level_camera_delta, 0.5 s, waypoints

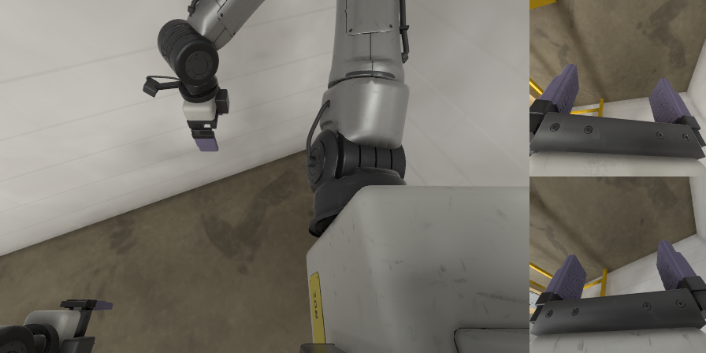R -119 394 344, 0 100 0, 0 0 100, 94. L -288 455 -56, 0 100 0, 0 0 100, 94. Base. Head -90 61. Camera 704, 0 87 49, 100 0 0

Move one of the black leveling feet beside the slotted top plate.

R501500500500500500500 L500500500500500500500 B507503650
